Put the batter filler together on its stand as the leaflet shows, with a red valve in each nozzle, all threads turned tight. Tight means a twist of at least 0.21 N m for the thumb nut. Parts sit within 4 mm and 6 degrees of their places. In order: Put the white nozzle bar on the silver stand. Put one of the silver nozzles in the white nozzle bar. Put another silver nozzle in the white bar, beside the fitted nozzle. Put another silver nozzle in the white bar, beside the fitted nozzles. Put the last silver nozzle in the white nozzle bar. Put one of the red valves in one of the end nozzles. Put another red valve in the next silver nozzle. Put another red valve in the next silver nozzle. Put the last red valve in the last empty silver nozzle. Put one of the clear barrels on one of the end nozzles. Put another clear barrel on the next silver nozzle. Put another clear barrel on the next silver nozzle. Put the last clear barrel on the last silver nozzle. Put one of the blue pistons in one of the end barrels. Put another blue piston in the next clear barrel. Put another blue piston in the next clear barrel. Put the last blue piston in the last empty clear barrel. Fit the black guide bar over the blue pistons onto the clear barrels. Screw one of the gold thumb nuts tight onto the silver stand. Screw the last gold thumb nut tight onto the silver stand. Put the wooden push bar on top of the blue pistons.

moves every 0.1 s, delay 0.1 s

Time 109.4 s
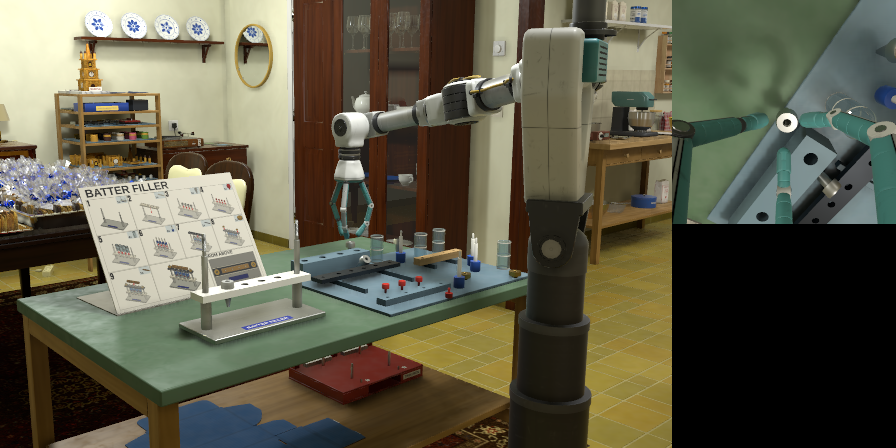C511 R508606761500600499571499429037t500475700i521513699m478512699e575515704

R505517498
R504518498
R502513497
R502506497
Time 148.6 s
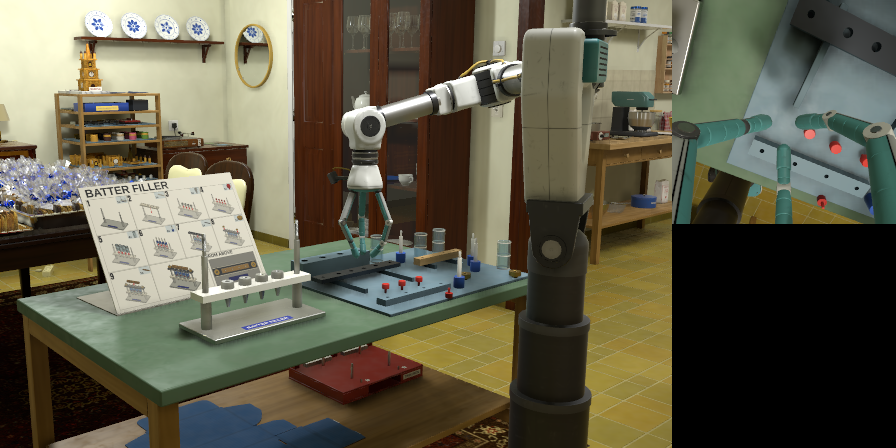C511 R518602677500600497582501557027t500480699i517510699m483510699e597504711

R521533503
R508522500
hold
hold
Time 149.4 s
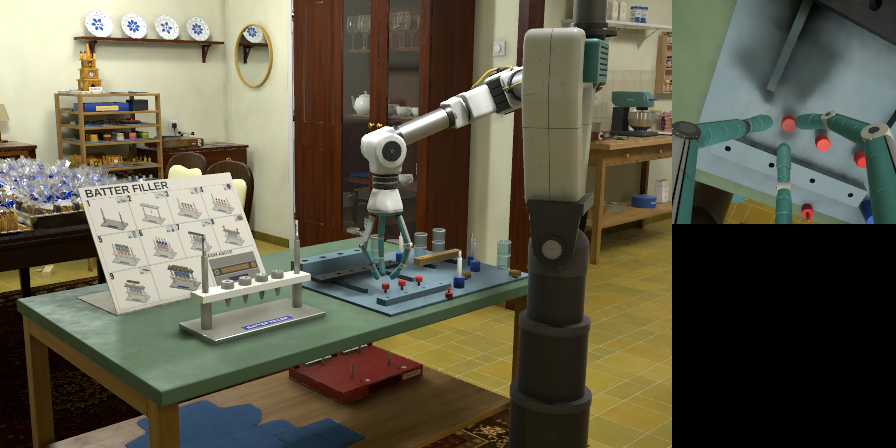C511 R527614679500600500582500557027t500480700i517510700m482510700e603508712

R505518503
R503518502
R502514500
hold
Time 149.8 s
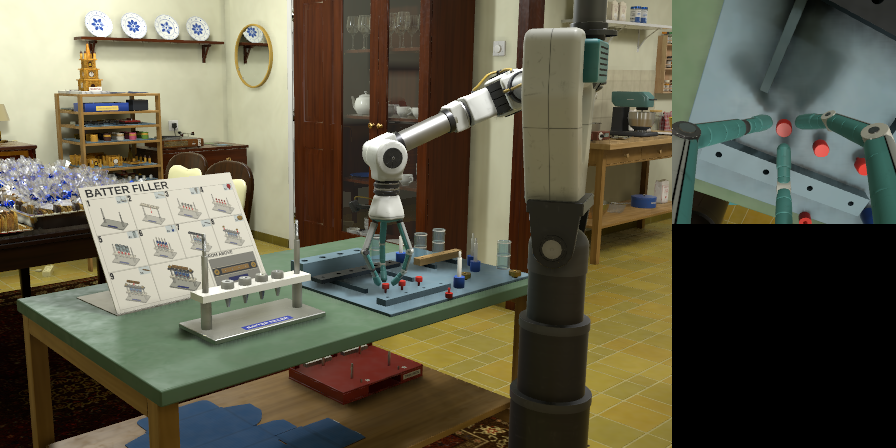C511 R528619680500600500582500557027t500480700i517510700m482510700e603509711

hold
Rt500503500i497498500m503498500
Rt500506500i495497500m505497500
Ri495497500m505497500
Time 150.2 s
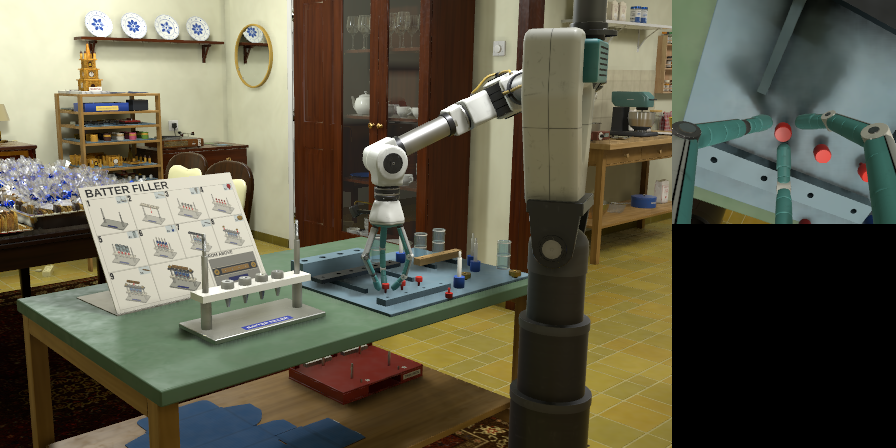C511 R528621681500600500582500557026t500480700i517510700m483510700e602510711

Rt500506500i495497500m505497500
Rt500506500i495497500m505497500
Rt500502499i497499499m503499499
Rt500505497i492496496m508496496
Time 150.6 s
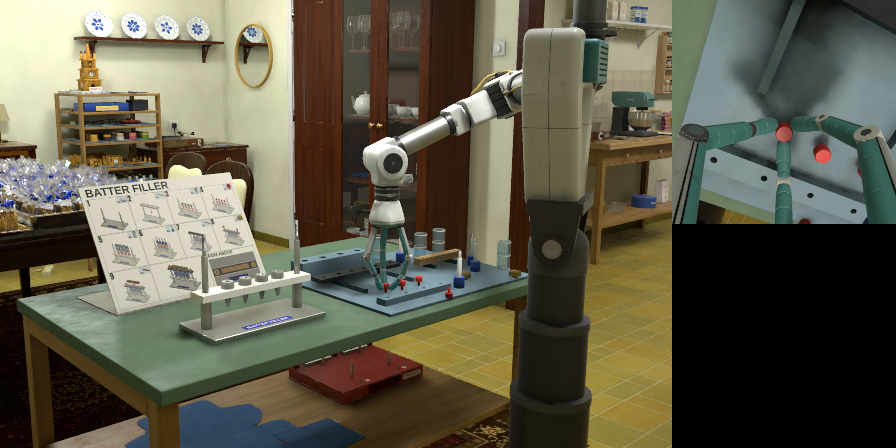C511 R528621681500600500582500557015t500487700i512507700m488507700e602510711

Rt500507497i490494495m510494495
hold
R500496498i491495497
R500492498
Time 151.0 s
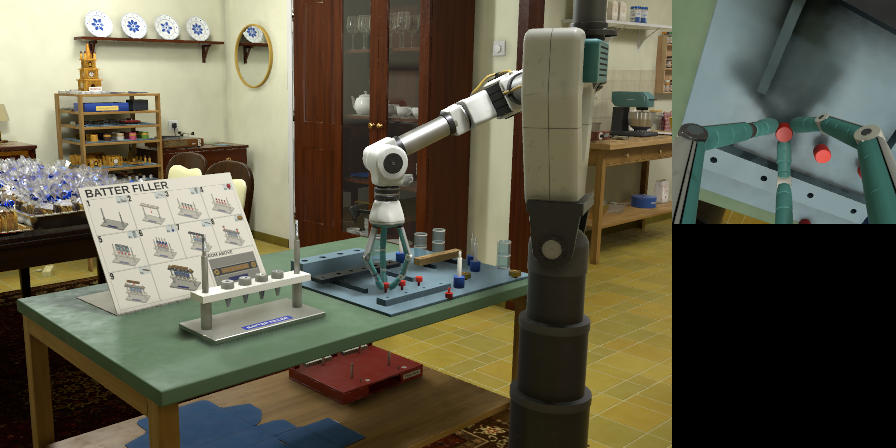C511 R528621681500600500582500557013t500487699i511506699m489507699e602510711

R500484498
R501478499
R501481499
R501488498
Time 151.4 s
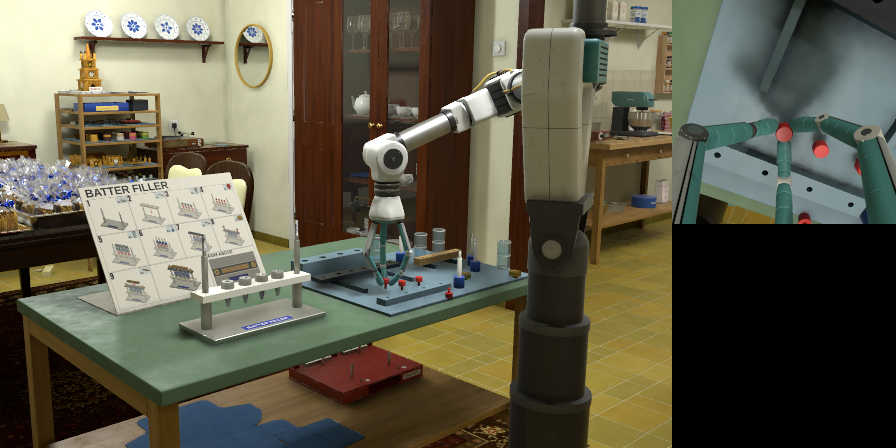C511 R528617681500600500582500557013t500487699i512506699m489507699e603509712

hold
hold
R500498499
hold
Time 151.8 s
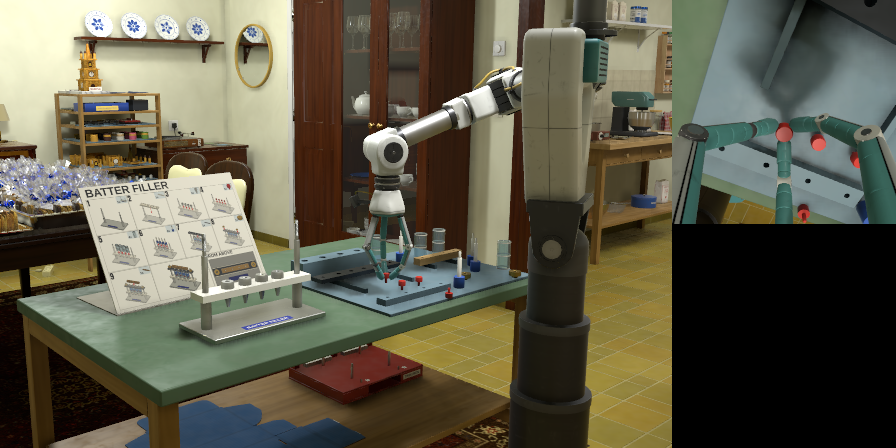C511 R528615680500600500582500557013t500487699i512506699m489507699e604508712

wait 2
R493483492500502500500e494493500
R484468483500503500500
R471457471500504500500
R461457461501504499500
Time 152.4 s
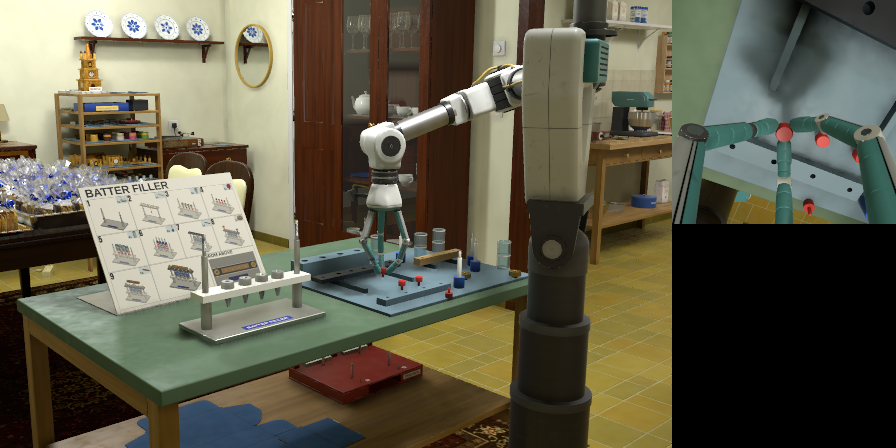C511 R526609678500600500583500556013t500487699i512506699m489507699e603507712

R455458456501504499500
R451459453501505499500
R451459452500505499500i490496497m508494497e443487484
R451459452500505500500
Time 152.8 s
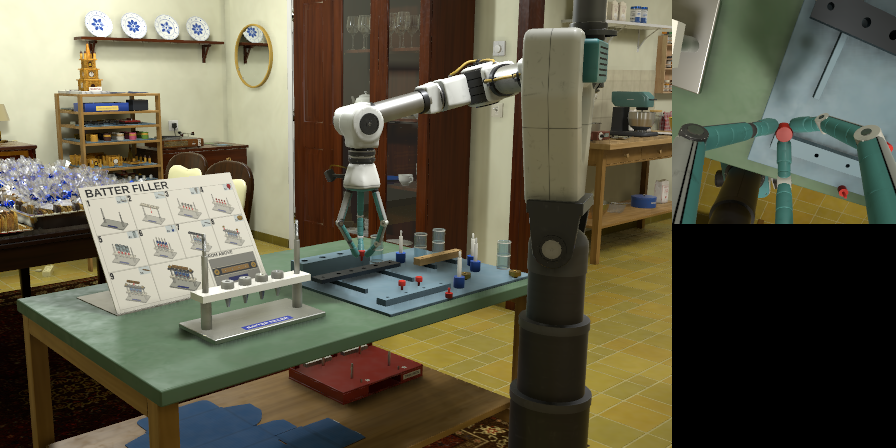C511 R511596665501600501586499552013t500487699i512506699m489507699e587504709

R451460452500505500500
R451460452501505500500
R451459452501505500500
R451459452501505500500
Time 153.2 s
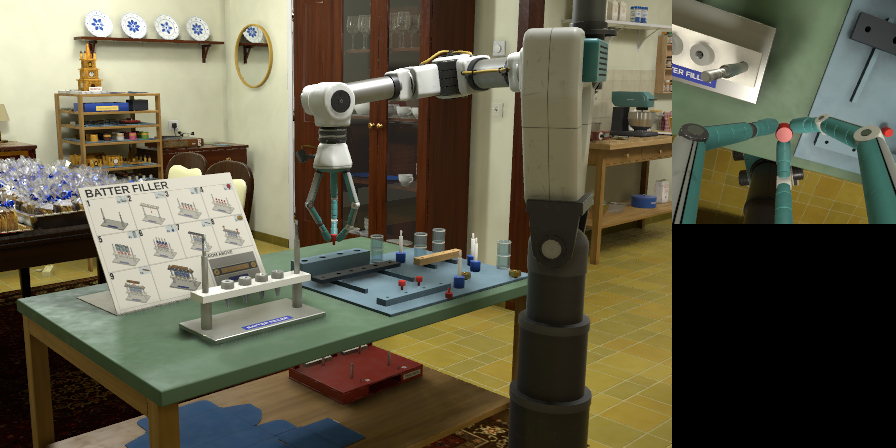C511 R496584651501600501588498547013t500487699i511507700m488506699e568499702

R451459452500505501500
R451460452500506501500
R451460452500506501500
R451460453501505500500
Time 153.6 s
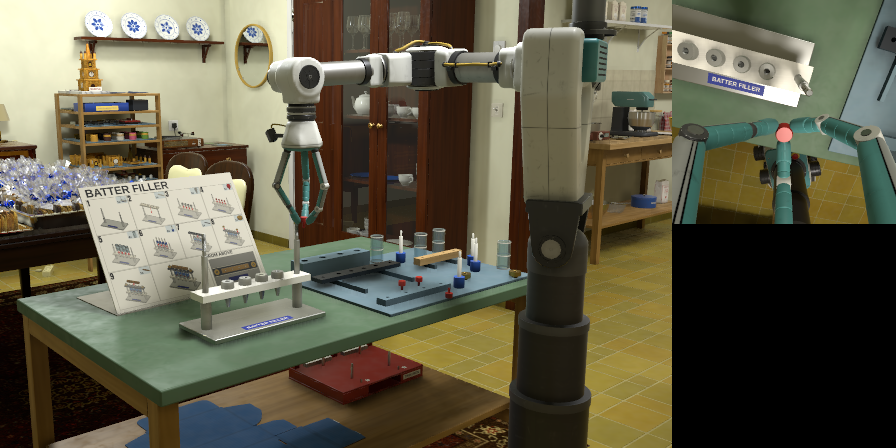C511 R480572636501600501591498542013t500487699i511507700m488506699e551495691

R452461453501505500500
R452463454501505500500
R455472459501505501500
R459483465500505501500
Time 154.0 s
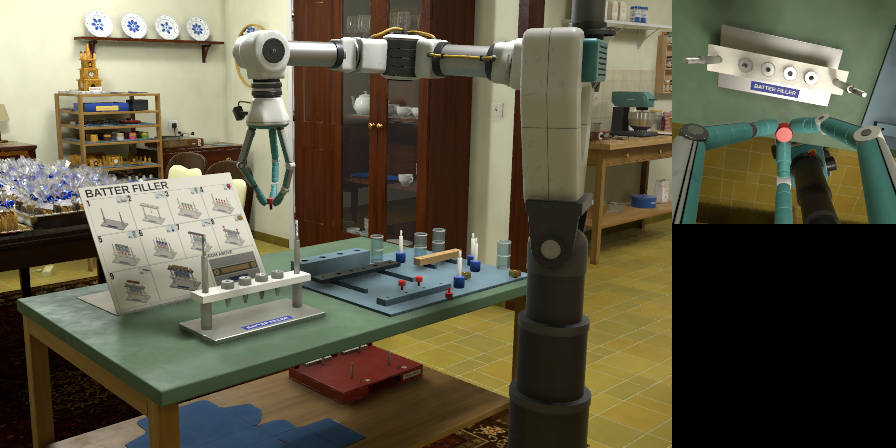C511 R464560622502600502593497536013t500487699i511507700m488506699e536489675

R464498475500505501500
R469512484500504501500
R474527493501504501500
R479539500501503501500t500506498i491494497m509495497
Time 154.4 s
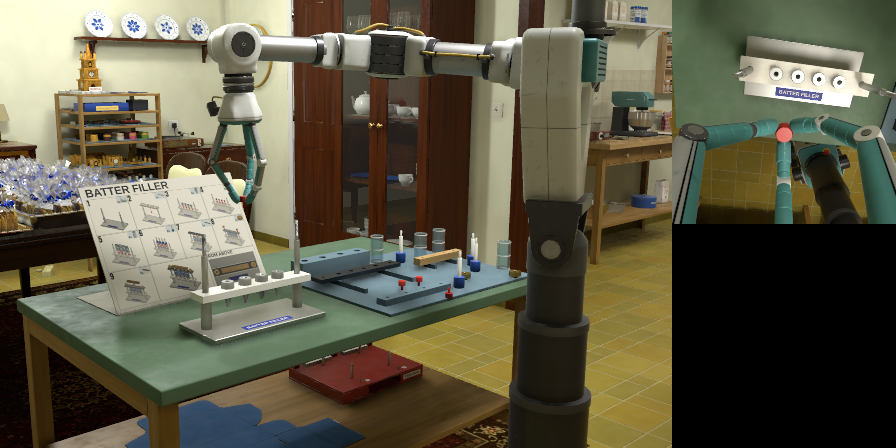C511 R453560614502600502595497531013t500487699i511507700m488506699e527488661

R482550506501503501500
R485558510500503500500
R486563513500503500500
R488563512500503500500
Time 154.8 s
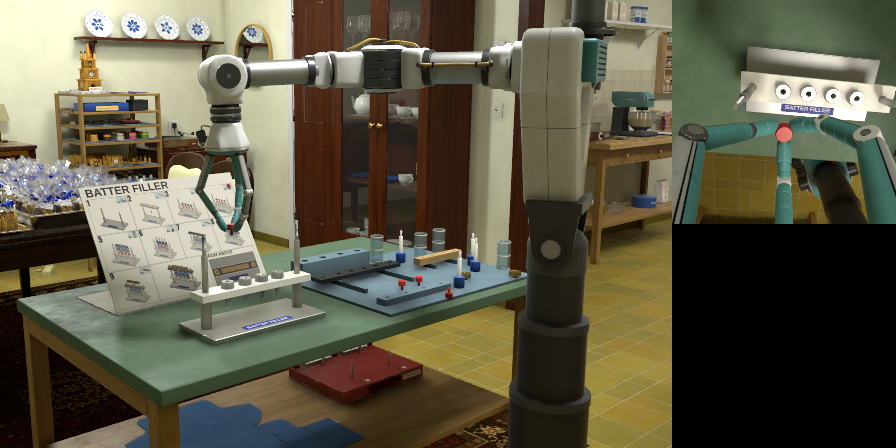C511 R447575616503600502596497528013t500487699i511506700m488507699e524496656

R492555509501502501500
R496542505
R499526501
hold
